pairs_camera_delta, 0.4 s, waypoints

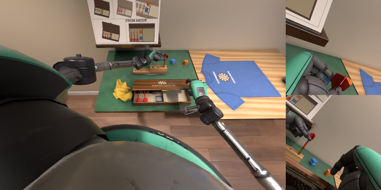R 250 -49 585, -1 -15 99, -2 -99 -15, 15, tips 15 25 125, 15 68 125, 6 43 74, -10 40 66, -21 39 60. L 156 -261 720, 95 16 26, -1 86 -51, 0, tips 16 -37 123, 16 -55 124, 6 -44 70, -10 -40 62, -21 -40 55. Base. Head 24 59. Camera 636, 0 -50 -86

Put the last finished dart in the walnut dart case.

R: position x=+0 y=+0 z=+0 grip=-2 thumb thumb_x=+0 thumb_y=+1 thumb_z=-1 index index_x=+0 index_y=+0 index_z=+0 middle middle_x=+0 middle_y=+0 middle_z=+0 ring ring_x=+0 ring_y=+0 ring_z=+0 little little_x=+1 little_y=+0 little_z=+0 | L: position x=-35 y=-8 z=-53 rotation rx=+4.0 ry=-3.8 rz=+5.5 thumb thumb_x=+2 thumb_y=-24 thumb_z=-10 index index_x=+4 index_y=+22 index_z=-10 middle middle_x=+0 middle_y=+0 middle_z=-5 ring ring_x=+0 ring_y=-1 ring_z=-5 little little_x=+0 little_y=+0 little_z=-3 | base forward=+0 left=+0 turn_left=+0.0 | head pan=-0.1 tilt=-0.1
